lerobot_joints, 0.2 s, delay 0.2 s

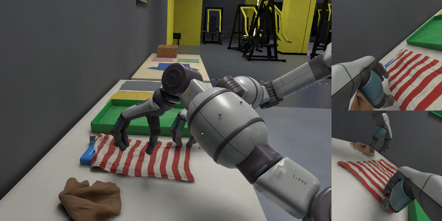R joints 60 44 -48 123 22 -68 45, 691 -104 26, 24 7 -97, 93 27 25, 17, tips 20 39 154, 30 76 155, 6 76 155. L joints 74 27 -41 100 31 -82 31, 833 89 96, 8 -2 -100, -98 20 -9, 56, tips 21 -19 153, 30 -96 155, 6 -96 154. Torso joints 453. Base. Camera 701 849 465, 6 -95 -32, -100 -7 2
{"right_j1.pos": 60.0, "right_j2.pos": 44.1, "right_j3.pos": -48.0, "right_j4.pos": 122.7, "right_j5.pos": 21.7, "right_j6.pos": -67.8, "right_j7.pos": 45.3, "right_grip.pos": 14, "right_thumb_x.pos": 20.5, "right_thumb_y.pos": 38.6, "right_thumb_z.pos": 153.6, "right_index_x.pos": 29.7, "right_index_y.pos": 76.0, "right_index_z.pos": 154.6, "right_middle_x.pos": 5.7, "right_middle_y.pos": 76.4, "right_middle_z.pos": 154.7, "left_j1.pos": 73.8, "left_j2.pos": 27.3, "left_j3.pos": -40.7, "left_j4.pos": 99.6, "left_j5.pos": 30.9, "left_j6.pos": -81.7, "left_j7.pos": 30.9, "left_grip.pos": 47, "left_thumb_x.pos": 21.1, "left_thumb_y.pos": -19.4, "left_thumb_z.pos": 153.2, "left_index_x.pos": 29.8, "left_index_y.pos": -96.3, "left_index_z.pos": 154.6, "left_middle_x.pos": 5.8, "left_middle_y.pos": -96.0, "left_middle_z.pos": 154.3, "t1.pos": 453.3, "forward.pos": 0.0, "left.pos": 0.0, "turn_left.pos": 0.0}

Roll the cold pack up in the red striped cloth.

{"right_j1.pos": 59.6, "right_j2.pos": 44.2, "right_j3.pos": -48.1, "right_j4.pos": 122.4, "right_j5.pos": 21.4, "right_j6.pos": -67.2, "right_j7.pos": 45.2, "right_grip.pos": 19, "right_thumb_x.pos": 20.5, "right_thumb_y.pos": 32.9, "right_thumb_z.pos": 154.6, "right_index_x.pos": 29.7, "right_index_y.pos": 76.2, "right_index_z.pos": 154.7, "right_middle_x.pos": 5.4, "right_middle_y.pos": 76.6, "right_middle_z.pos": 154.3, "left_j1.pos": 78.8, "left_j2.pos": 22.1, "left_j3.pos": -41.1, "left_j4.pos": 87.4, "left_j5.pos": 29.6, "left_j6.pos": -81.1, "left_j7.pos": 30.1, "left_grip.pos": 47, "left_thumb_x.pos": 21.1, "left_thumb_y.pos": -19.3, "left_thumb_z.pos": 153.3, "left_index_x.pos": 29.7, "left_index_y.pos": -96.1, "left_index_z.pos": 154.6, "left_middle_x.pos": 5.8, "left_middle_y.pos": -95.8, "left_middle_z.pos": 154.3, "t1.pos": 452.9, "forward.pos": 0.1, "left.pos": -0.1, "turn_left.pos": 0.0}
